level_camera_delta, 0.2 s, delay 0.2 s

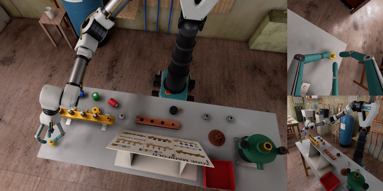R -476 881 203, -35 85 -40, -93 -26 26, 27, tips 0 -20 199, 17 10 199, -17 10 199. Base. Camera 947, -1 89 45, 100 2 0

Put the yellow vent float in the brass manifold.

R496521495501500500493t500505499i494496499m505496499 B500500500
